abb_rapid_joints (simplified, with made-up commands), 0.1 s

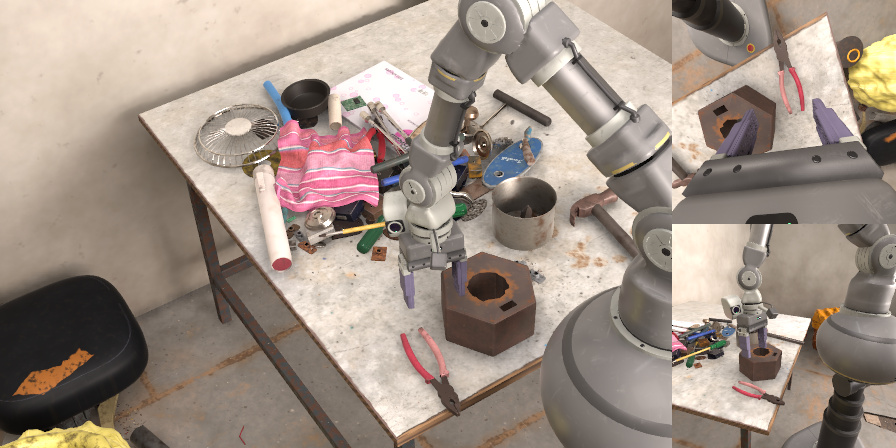R joints -64 45 6 122 2 17 37, 149 358 869, -11 -5 -99, -49 87 1, 77. Torso joints 195. Camera -1004 129 2104, 70 24 -67, 25 -97 -8
MoveAbsJ [-63.7,45.5,5.8,122.1,2.2,17.4,36.6], v10, fine, tool0;
g_MoveTo 76.5;
Set_torso [195.2];

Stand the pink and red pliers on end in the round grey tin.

MoveAbsJ [-72.1,54.8,1.8,120.9,1.2,5.5,38.9], v400, fine, tool0;
